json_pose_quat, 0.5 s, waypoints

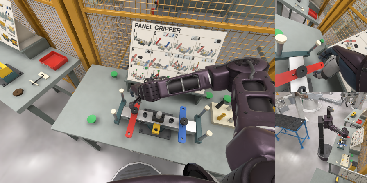R 449 -52 164, -1 0 -100, 94 34 -1, 39, tips 12 14 104, 20 65 106, 5 65 105, -8 34 55, -18 32 50. Base. Head -8 55. Camera 125 -14 691, 57 -8 -82, -14 -99 0
{"arm": {"position": [0.449, -0.052, 0.164], "rotation": [0.002, -0.575, -0.818, 0.002], "gripper": 0.039, "thumb": [0.012, 0.014, 0.104], "index": [0.020, 0.065, 0.106], "middle": [0.005, 0.065, 0.105], "ring": [-0.008, 0.034, 0.055], "little": [-0.018, 0.032, 0.050]}, "base": [0.000, 0.000, 0.000], "head": [-0.141, 0.959]}

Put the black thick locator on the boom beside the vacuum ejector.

{"arm": {"position": [0.446, -0.090, 0.182], "rotation": [0.001, -0.616, -0.787, 0.002], "gripper": 0.042, "thumb": [0.012, 0.013, 0.104], "index": [0.020, 0.067, 0.106], "middle": [0.005, 0.067, 0.105], "ring": [-0.009, 0.034, 0.055]}, "base": [0.001, 0.000, 0.004], "head": [-0.139, 0.959]}
